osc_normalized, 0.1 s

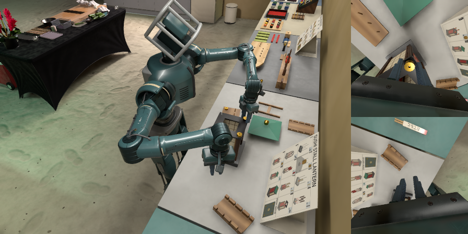R 399 -388 320, -1 1 -100, -86 -51 0, 21. L 434 65 233, 0 -1 -100, 66 -75 0, 35. Base. Camera 502 -935 1086, -33 67 -66, 91 41 -4

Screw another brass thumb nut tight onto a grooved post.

[0.000, 0.000, 0.000, 0.000, 0.000, 0.000, 0.62, 0.000, 0.000, 0.000, 0.005, 0.004, 0.351, 0.37, 0.000, 0.000, 0.000]
